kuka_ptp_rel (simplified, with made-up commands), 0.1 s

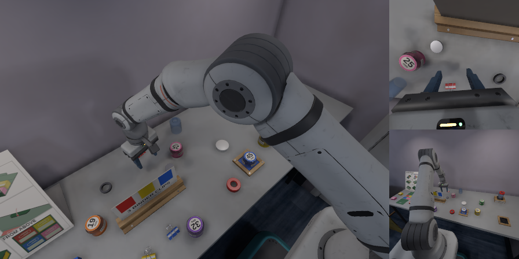R joints -16 50 81 0 49 8, 670 179 70, 0 0 -100, -15 99 0, 60. Torso joints 530. Camera 256 294 666, 50 -42 -75, -67 -74 -3

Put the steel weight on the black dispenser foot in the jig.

PTP_REL {A1 0.48, A2 -1.18, A3 2.41, A4 -0.02, A5 -1.17, A6 -3.92}
